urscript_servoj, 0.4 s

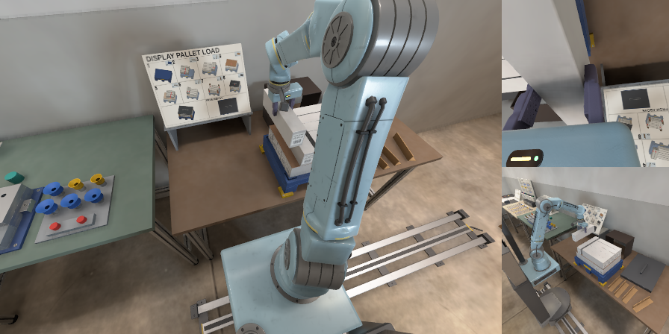R joints 23 20 18 101 -28 71 -23, 520 -85 351, 0 -3 -100, -2 100 -3, 49. Torso joints 532. Base. Camera 10 163 771, 57 -17 -80, -29 -96 0
servoj([0.4086, 0.3476, 0.3075, 1.7682, -0.4898, 1.2318, -0.4035])
rq_move(82)
set_torso([0.532])
set_base([0.000, 0.000, 0.0000])

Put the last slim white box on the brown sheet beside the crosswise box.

servoj([0.4191, 0.4293, 0.3111, 1.9011, -0.4731, 0.9810, -0.2576])
rq_move(113)
set_base([0.000, 0.000, 0.0001])
